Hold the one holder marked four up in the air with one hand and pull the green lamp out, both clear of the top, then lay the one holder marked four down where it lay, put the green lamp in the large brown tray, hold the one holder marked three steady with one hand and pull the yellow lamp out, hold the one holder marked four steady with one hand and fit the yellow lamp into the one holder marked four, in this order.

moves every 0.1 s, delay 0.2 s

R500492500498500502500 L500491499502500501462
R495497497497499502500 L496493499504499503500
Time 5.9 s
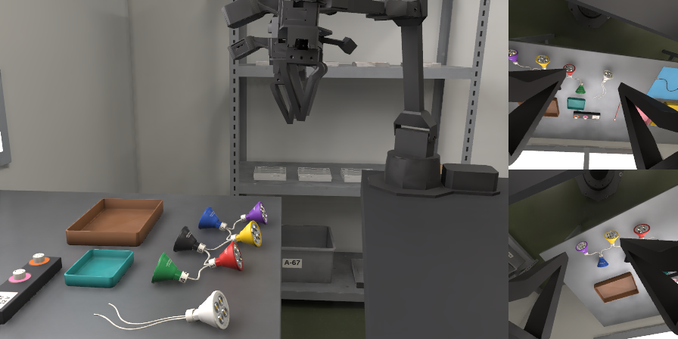C514 R519531460501600501478501402066 L518522403500600499478499402066

R488505493494498503500 L491498498506498506500
R476515485489497506500 L481511500508496511500
R463527477484496508500 L472524502510495515500
R453534471481496510500 L466536504510494517500
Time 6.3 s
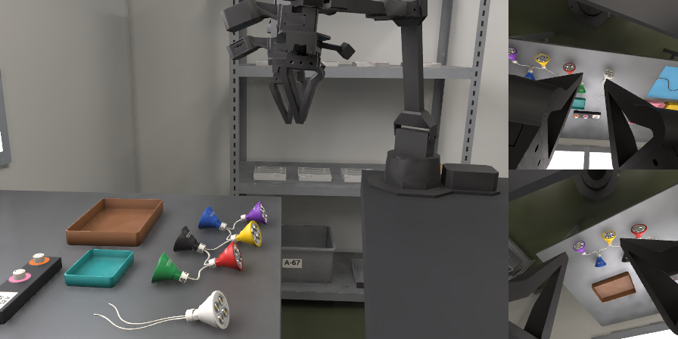C514 R517531459499600498480498402066 L516525403498600499479499402028

R448537468479496511500 L464546505508495517500
R446538467478496512500 L463551505507495518500
R446538466477496513500 L460555505507495519500
R446534465477496514500 L457560506507495520500
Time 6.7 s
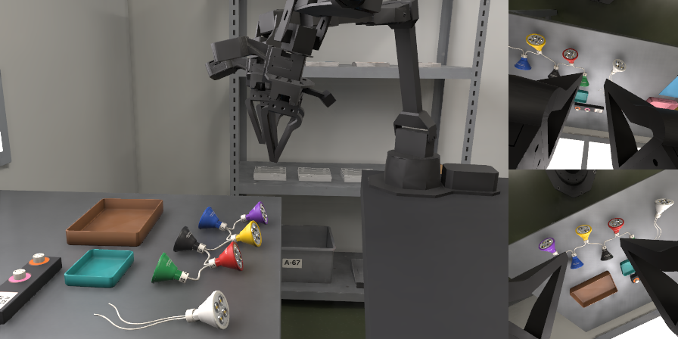C514 R504542450490597478486477404066 L507539405482598505484502401028

R445529464477496515500 L455565507507495521500
R446527464478497515500 L453565507508496521500
R447524463478497515500 L452564507508496522500
R452521467480498514500 L454559506508497520500
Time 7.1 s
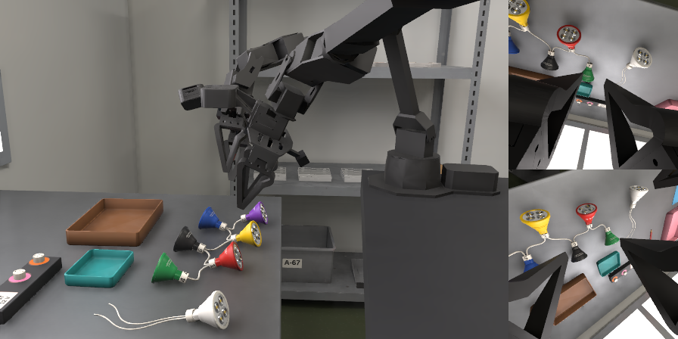C514 R488554440479587456497455411066 L494558407462592510490507401028

R460517473483499512500 L459551506507498518500
R469510481487500509500 L468540505505500514500
R478503487491501506500 L477528503503500511500
R485497492494501504500 L485517502502501507500
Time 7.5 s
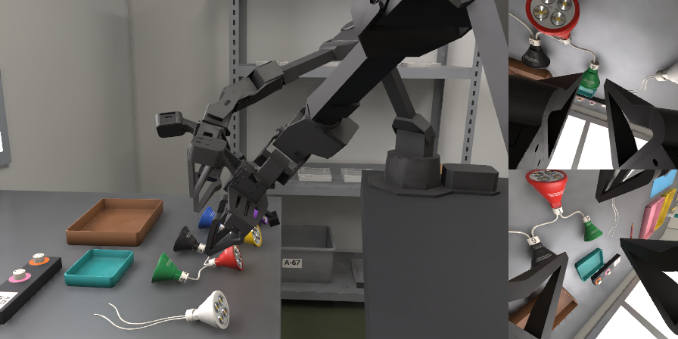C514 R476563430471574440507439421066 L481576409443581515494514401028

hold
hold
hold
L498497501
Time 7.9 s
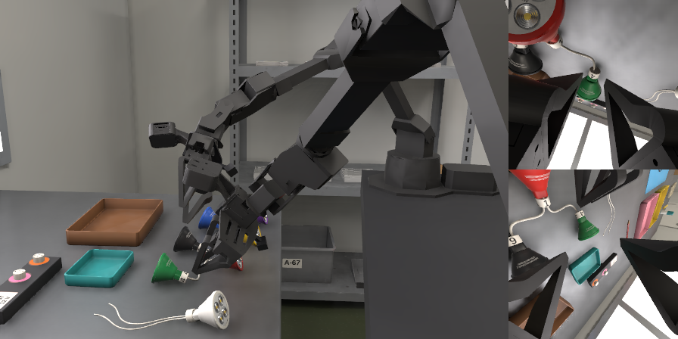C514 R472565428469571436509435424066 L476583409438577517492515401028

L496496504
L492495506502501501500
L488497508
L485499509502501501500
L484503508
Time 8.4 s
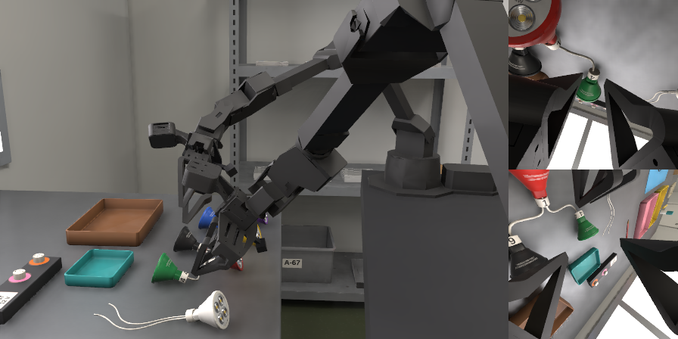C514 R472565428469571436509435424066 L476583409438577517492515401028

L484504508
L486504507
L488502507502500501500
L491499507
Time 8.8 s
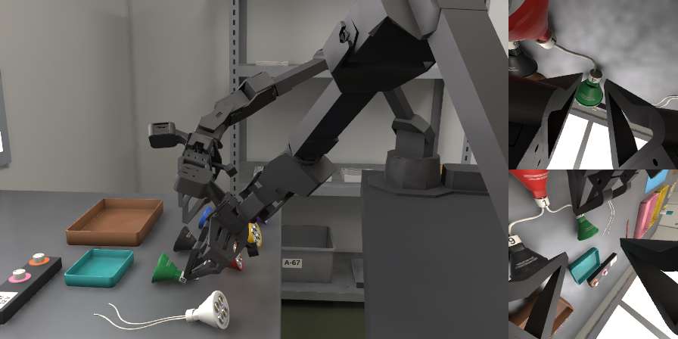C514 R472565428469570436509435424066 L473586410438577517491515401028

hold
hold
hold
L495493505502500501472
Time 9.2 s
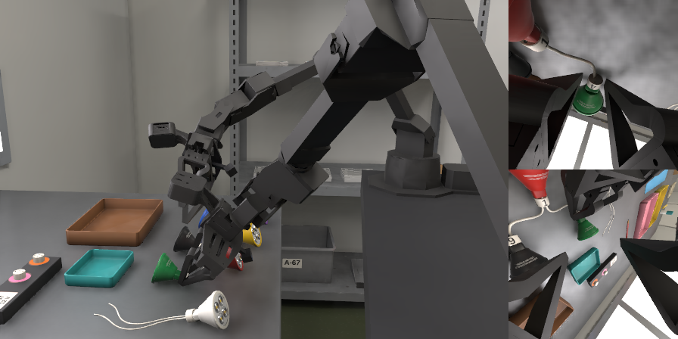C514 R472565428469570436509435424066 L471588411438577517492515401028

hold
L496493505
hold
L497491504
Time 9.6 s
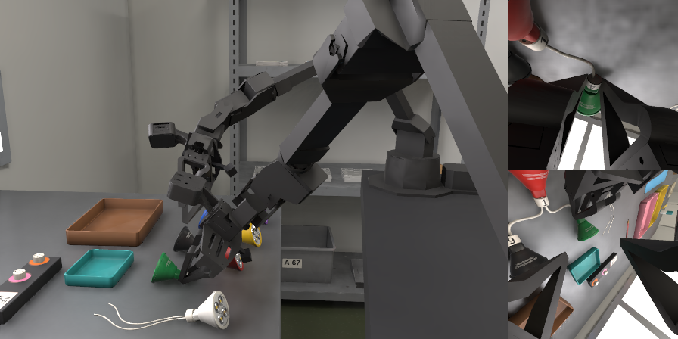C514 R472565428469570436509435424066 L470588411438577517492515401016

L497482503
L498472503503501502500
L500465504504505503500
L501458506505511505500
R495490497 L502454507505517508500
R495491494 L503453508505521510500
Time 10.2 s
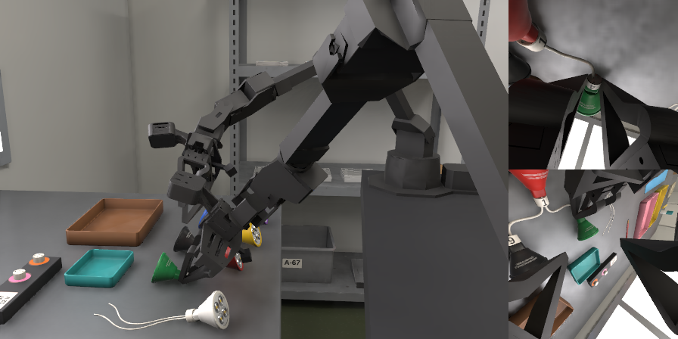C514 R472565428469570436509435424066 L471588411439577516490513401016

R493495489 L504457506505520510500
R492499483498501502500 L504460505505518509500
R492501481 L502465504505512507500
R493500483499501502500
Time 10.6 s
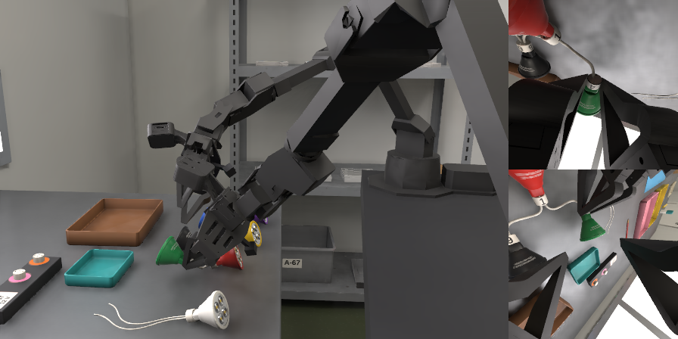C514 R472566427469570436508435424066 L473581412438573529471513405016

R494496487499501502500
hold
hold
hold
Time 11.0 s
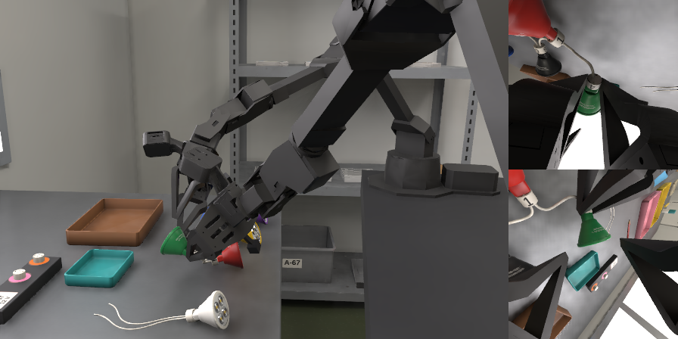C514 R470569423468570436507435424066 L474579412439571535461512409016

R497492495499499502500
R498494493499498501500
R497497490500497500500
R496499487500496499500
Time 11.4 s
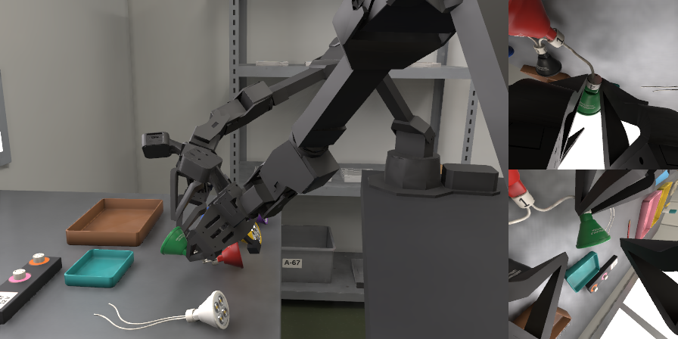C514 R470569422468571437507435424066 L474579412439570536461512409016

R495501486
R494502486499497500500
R494501487499498501500
R495499488
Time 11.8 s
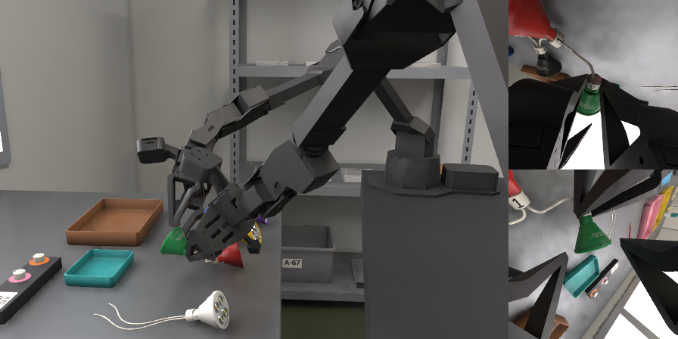C514 R470571420472572436508436424066 L474579412439570536461512409016

R496496490
hold
hold
hold
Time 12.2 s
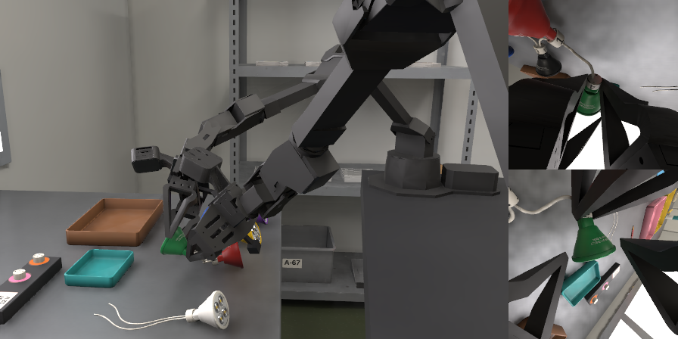C514 R468574418473572436509436424066 L474579412439570536461512409016

R498490496499500502460
R498490496499500502460
R498490496499500502460
R498490496499499502490
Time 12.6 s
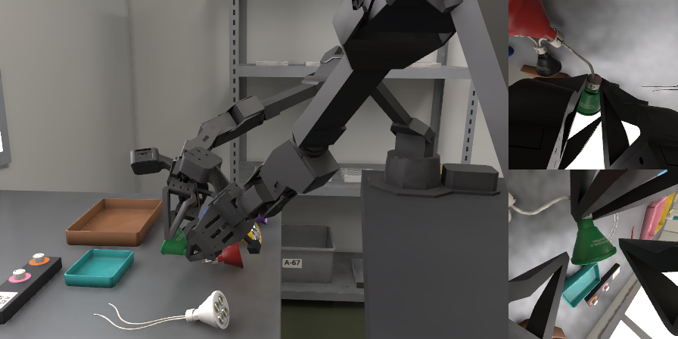C514 R468575417473572436509436424049 L474579412439571536461512409016

R497488497499500502490 L497477504
R494482500498500503490 L499482505504500502500
R489474503497502505500 L502487506503501501500
R484470507496503506500 L505490506502501500500
R479466511496504507500 L507493506
R473461515496505508500 L509495507502502499500
R466457520495507509500 L511496507
R459452526495508510500
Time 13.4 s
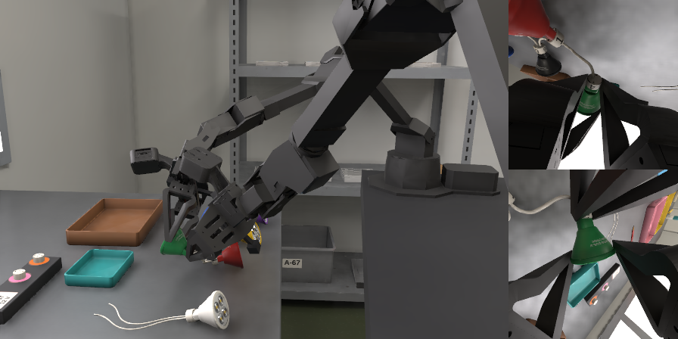C514 R468575417473572436509436424049 L474579412439570535461512409016

R454449530495509510500 L509495507
R456452527495507509500 L506491506502501500500
R461459523496506506500 L503490506502501500500
R469468517497504503500 L504493505502501500500
R476474512498502502500
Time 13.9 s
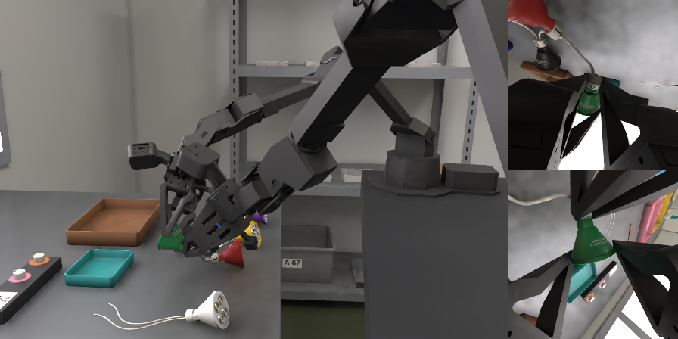C514 R466572417472572436511436424049 L472576412438569536461513409016

R479476511498502502500
L508496506
hold
hold
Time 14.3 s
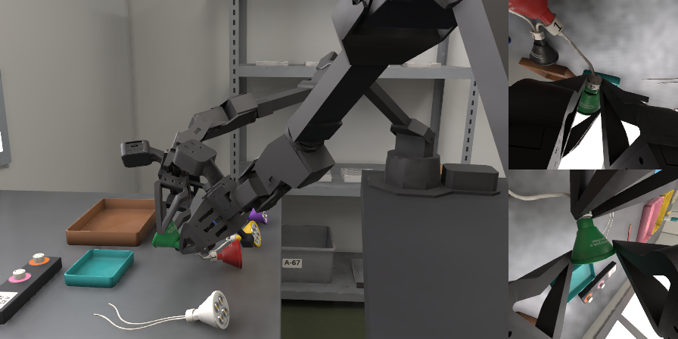C514 R465571417475573436511436424049 L471575412437569536462513408016

R483473509497504505500 L506493506502502500500
R484470508497504506500 L505491506
R479465513496505507500 L507493506
R472460518496506509500 L510496506502502499500
R465454524495508510500 L513499507501502498500
R457448531495509511500 L516501507501503498500
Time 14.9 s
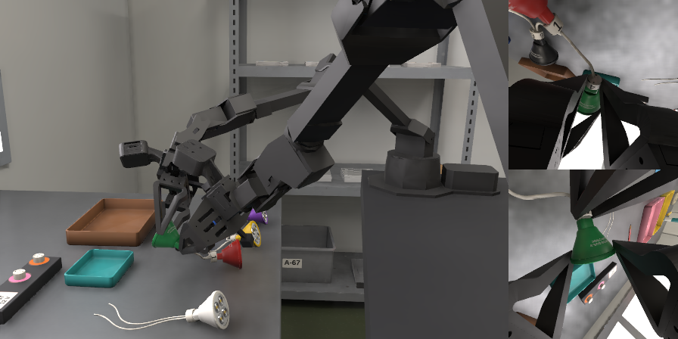C514 R465571417475573436511437423049 L471576411437569536462513408016

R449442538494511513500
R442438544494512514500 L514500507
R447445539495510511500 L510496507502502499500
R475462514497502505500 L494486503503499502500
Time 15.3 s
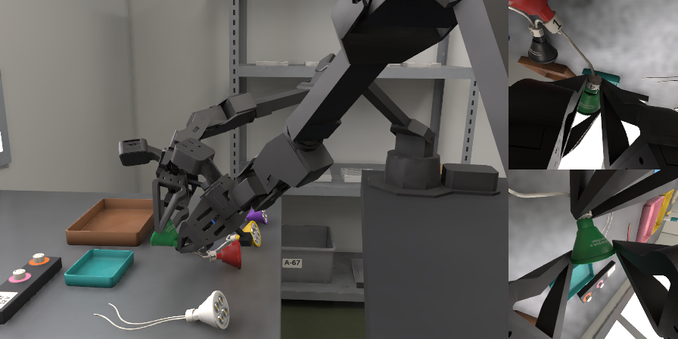C514 R464570417474572436511437423049 L470575411437568536462514408015

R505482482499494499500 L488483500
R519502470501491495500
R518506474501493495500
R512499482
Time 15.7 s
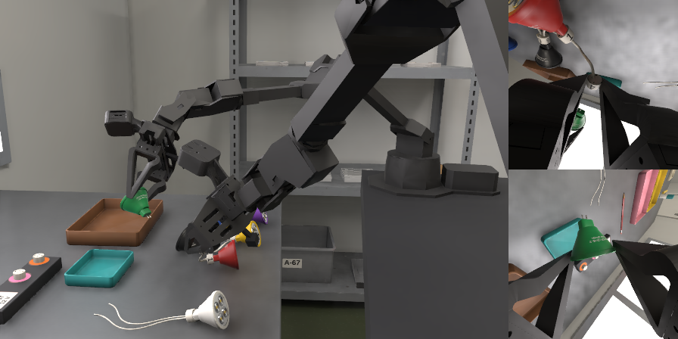C514 R452560426465569436510435425049 L473576412438569537462515409015

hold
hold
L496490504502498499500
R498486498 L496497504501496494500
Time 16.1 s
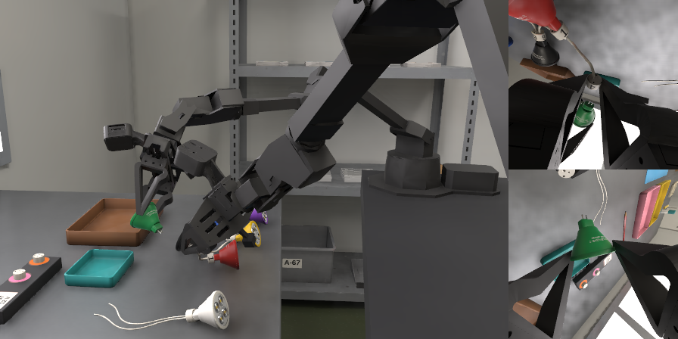C514 R457565420473572436510436424049 L472576412438569537462514409015

R496478501498500504500 L495503504500493488500
R493470507498501506500 L495510503499489483500
R493470523500503507500 L496512503499487480500
R493470541501505509500 L497512504499485478500
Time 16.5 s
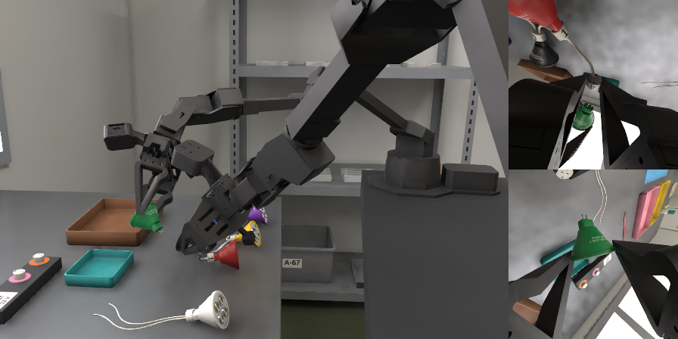C514 R457565420473572436511436424049 L472576412441573535465515408015

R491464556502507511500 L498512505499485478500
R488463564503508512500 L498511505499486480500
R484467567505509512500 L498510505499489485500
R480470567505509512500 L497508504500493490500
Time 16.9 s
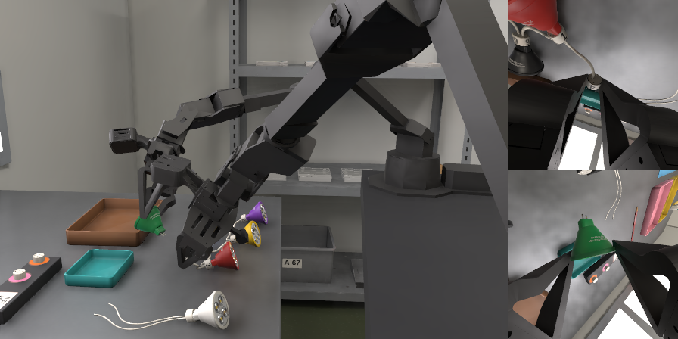C514 R456568429470574440510440421049 L471582412454585524481517403015

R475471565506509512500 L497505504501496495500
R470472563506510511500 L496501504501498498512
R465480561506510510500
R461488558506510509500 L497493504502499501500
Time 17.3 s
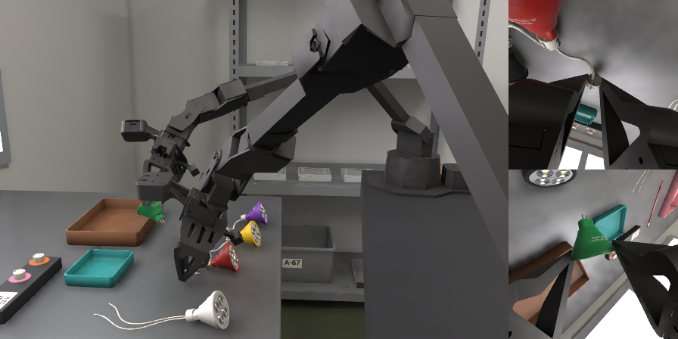C514 R453570449461576449507447416049 L472587412465592518493517402015

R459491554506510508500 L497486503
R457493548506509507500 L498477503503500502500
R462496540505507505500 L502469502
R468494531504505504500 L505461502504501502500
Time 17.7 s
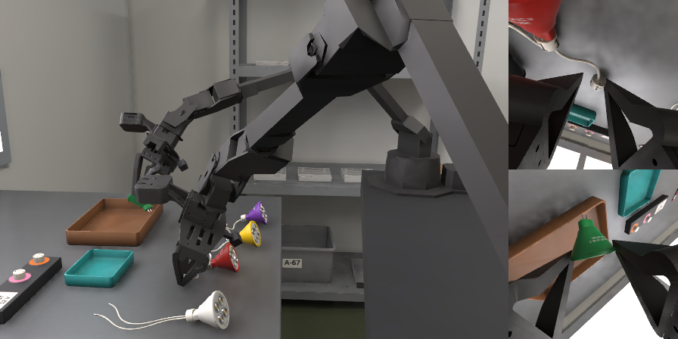C514 R443570467451577459501454411049 L472588412465592518494517402027

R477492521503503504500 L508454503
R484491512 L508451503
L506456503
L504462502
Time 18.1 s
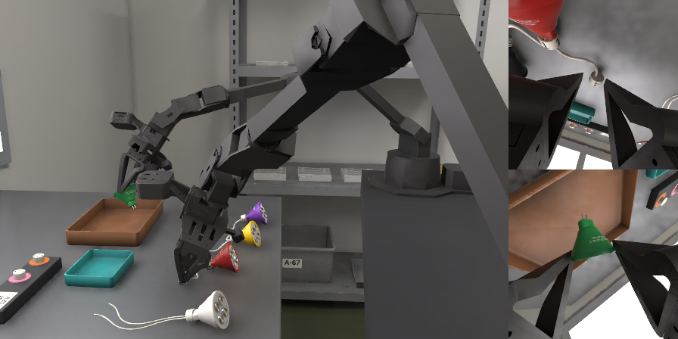C514 R434572478447578467497459409049 L473585411466592517494516402027

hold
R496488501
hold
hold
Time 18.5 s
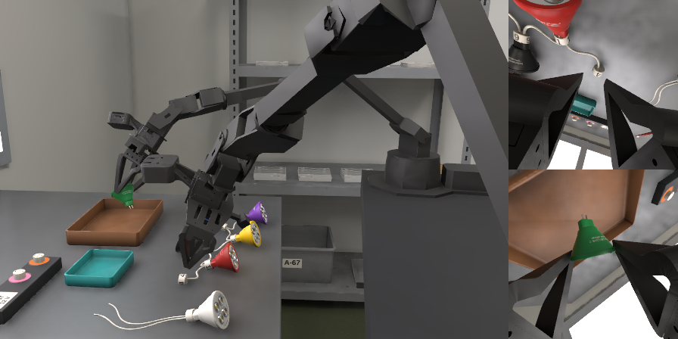C514 R432572479446578468497460409049 L475580411466592518493517402027

R497498501
R498507500499500502500
R499517498
R500523497
R499521497
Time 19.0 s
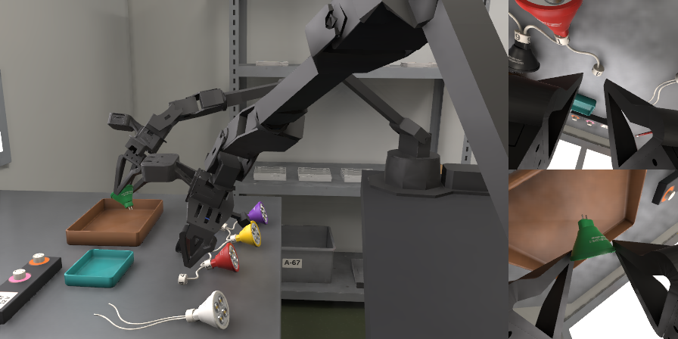C514 R432574479446577467497459409049 L475580411466592518493517402027

R499515497500500502517
R499507497
R499501497
R498497497499499501500 L499476504
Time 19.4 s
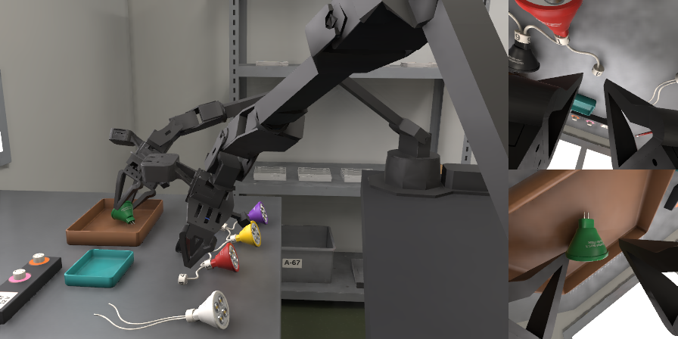C514 R432581479446578468497459409066 L475580411466592518493517402027

hold
hold
R498494498
hold
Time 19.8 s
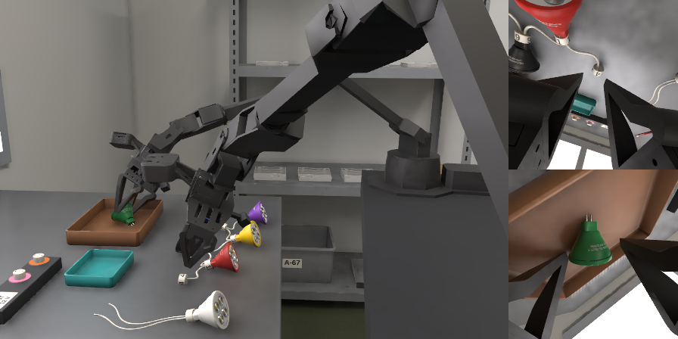C514 R433583478446578467497460409066 L475580411466592518493517402027

hold
R496481497499500503500 L500480509500508503538
R495469498499500505500 L501482514497516505500
R499460500498500505500 L503477523493529508500
R503452503 L506473529489538511500
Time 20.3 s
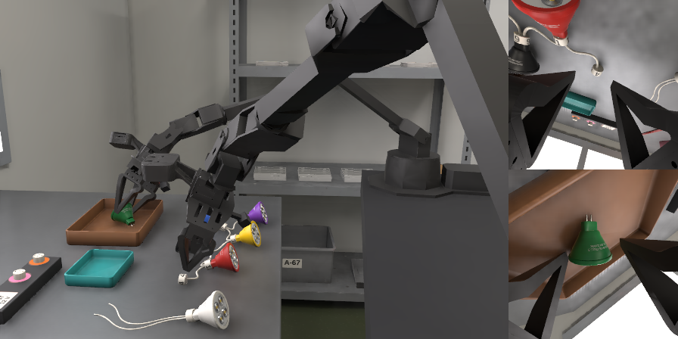C514 R433583478446577467498459409066 L475579411466592518490515402060

R507442506500498505500 L509474531486545513500
R509433506503494506462 L511474532485548514500
R514435498508485507500 L511475531484549515500
R520442488513475508500 L512476531484549515500
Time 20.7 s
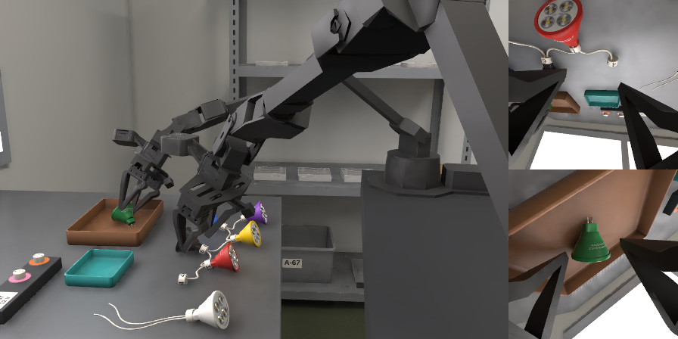C514 R435580479447578467498460408060 L477574418464591520451499413065

R525453481516467508500 L513479530484548516500
R528460477517462508500 L514481529483548516500
R529464477517460508500 L515483528483548516500
R529466478516458509500 L516485527482548516500
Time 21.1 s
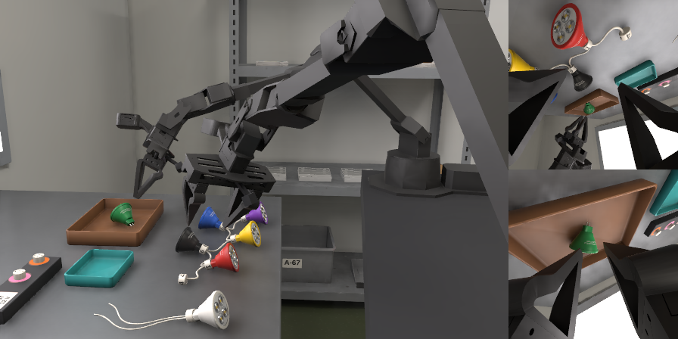C514 R442573477455582465523474406028 L481570426462590522415476453065

R529466478514458509500 L516487526482547517500
R529467479513457509500 L517489526482547517500
R529468479511457509500 L518492525482547517500
R529469480509456509500 L519494525482547517500
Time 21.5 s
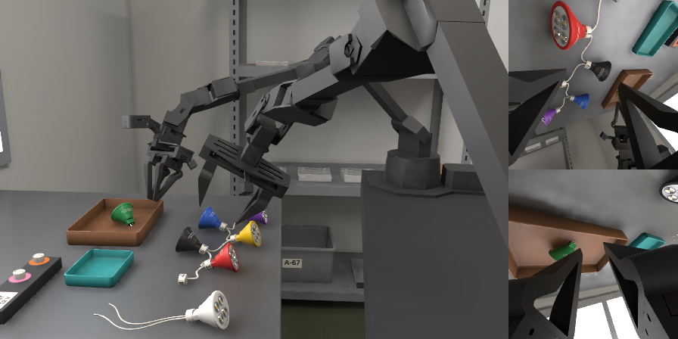C514 R452573471468587463564491424028 L486568433459588524410456508065

R528470482508456509500 L520497525482546518500
R527473483506456509500 L522498525482546519500
R527482483505455508500 L523501524482546519500
R527490483504455506500 L524502524481546519500
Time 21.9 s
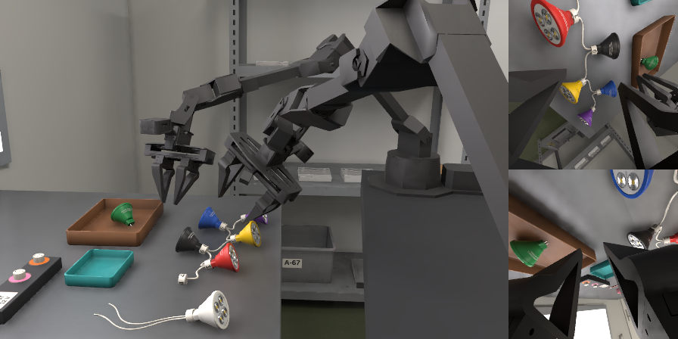C514 R461573466483591462592502462028 L492569439457586526436450559065

R527493484502455506500 L523505522481545519500
R526495484500455506500 L523507520482542518500
R525497486499454506500 L519509515485534514500
R526499487497455505500 L515508510489524510500
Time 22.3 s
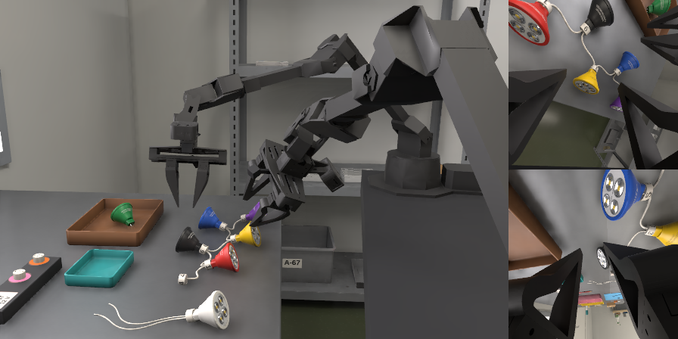C514 R470574462497593462599507510028 L499573444454584529484461590065

R526500488496455505500 L509503506
R526501489494455505500 L504497505499506504500
R528503490493455504500 L502494505501503502500
R529506492492456502500
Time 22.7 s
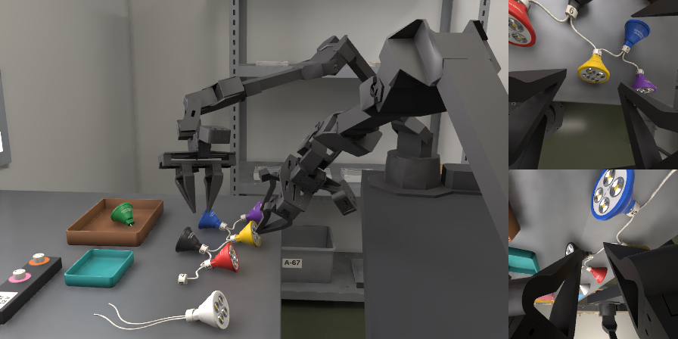C514 R478576459512592463582513556028 L503578446453584529511473596065

R528508494491459502500 L501494503
R524507496491464501500
R517504497493474501500
R511501497
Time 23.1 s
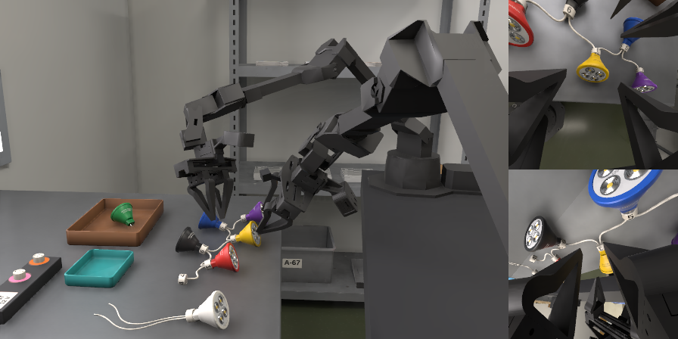C514 R487579457526590464546521586028 L504578446453583529512473596065

R506499497497493500500
R503497497
hold
hold
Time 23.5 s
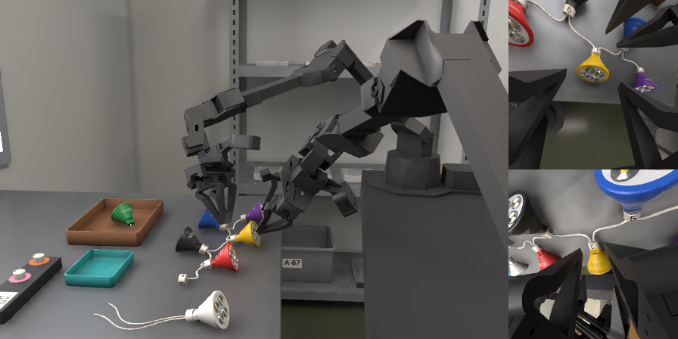C514 R490580457531588465531525592028 L504578446453583529512473596065

R502499496499499500500 L497494505502500501500
R502501494499499501500 L494495507502499500500
R505505491498498501500 L491500510502498499500
R507509489498497501500 L489504512
R508511489 L488507512503498499500
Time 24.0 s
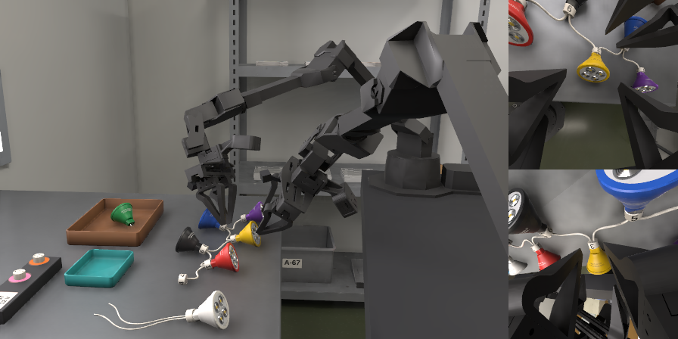C514 R490580457532588465530526592028 L504579446453583529512474596065

R508512490 L489507512503499499500
R507510491 L490504511
R505508493 L491500511
R503505494 L493496509
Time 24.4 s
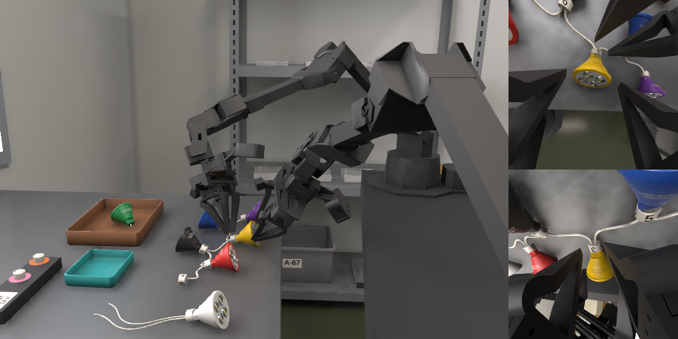C514 R492584454532588465528527592028 L501583448454584528510473596065

hold
R501499497
hold
hold
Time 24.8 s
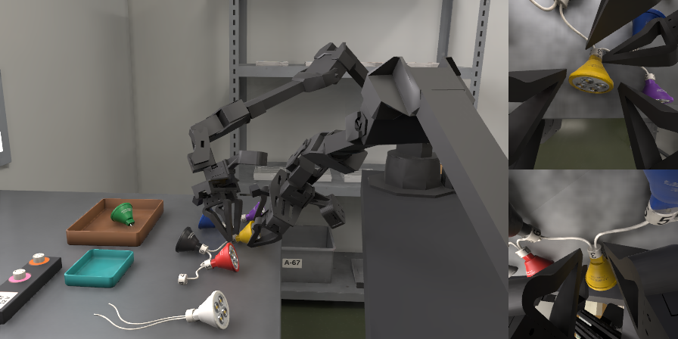C514 R493587453532588465528527592028 L499586450454584528510473596065

R503496498499499500500
R504496498500498499500
R505496498
R506497498
R505497498
hold
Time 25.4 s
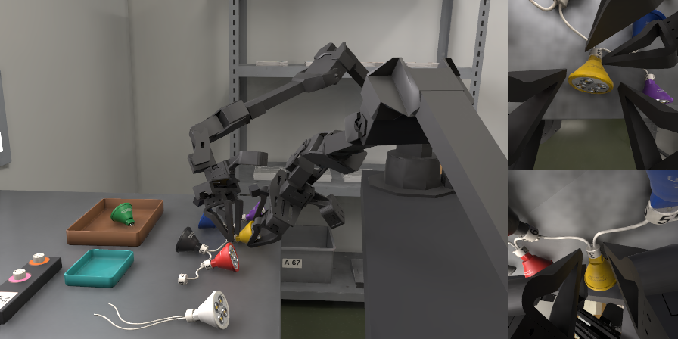C514 R494587453533588465527526593028 L499586450454584528510473596065

hold
R502498498
R501498499501499501500
R501499499
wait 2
R501500498501499501473 L497490505503500501460
L497490505503500501460
R501499498 L497490505503500501460
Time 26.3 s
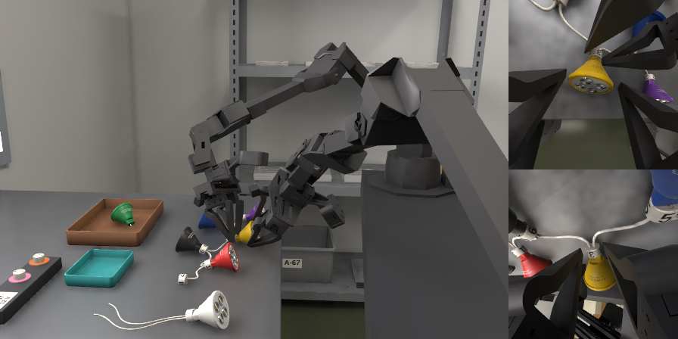C514 R494587453534588465527526593027 L499586450454584528510473596060

L498490505503500501490
R498495497 L500486506503501501490
R493489498499501503500 L504480508504501501490
R489486500498502504500 L508476510504502500500
R487486502498502505500 L514475512505503500500
R485486503498503505500 L520473513
